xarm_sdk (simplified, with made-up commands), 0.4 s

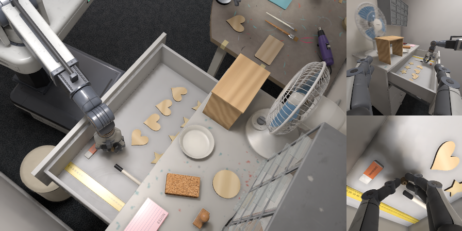R 507 -371 40, 13 -5 -99, 79 60 8, 9, tips 0 -16 145, 12 9 146, -12 11 146. L 624 229 333, 30 -95 -10, -95 -30 0, 126, tips 0 75 145, 12 -74 147, -12 -74 147. Camera 733 -658 1195, -6 40 -91, 90 41 12
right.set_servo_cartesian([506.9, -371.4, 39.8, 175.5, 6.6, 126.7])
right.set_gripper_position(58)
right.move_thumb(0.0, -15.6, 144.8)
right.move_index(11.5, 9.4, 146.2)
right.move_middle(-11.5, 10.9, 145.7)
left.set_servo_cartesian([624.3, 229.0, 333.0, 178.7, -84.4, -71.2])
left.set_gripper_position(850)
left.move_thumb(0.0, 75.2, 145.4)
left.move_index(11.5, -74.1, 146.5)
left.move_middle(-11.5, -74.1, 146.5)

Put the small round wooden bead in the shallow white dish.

right.set_servo_cartesian([531.1, -354.1, 91.6, 174.6, 7.9, 131.7])
right.set_gripper_position(0)
right.move_thumb(0.0, -11.2, 143.4)
right.move_index(11.5, 6.1, 145.0)
right.move_middle(-11.5, 7.7, 144.6)
left.set_servo_cartesian([624.3, 229.1, 332.9, 179.2, -84.4, -71.7])
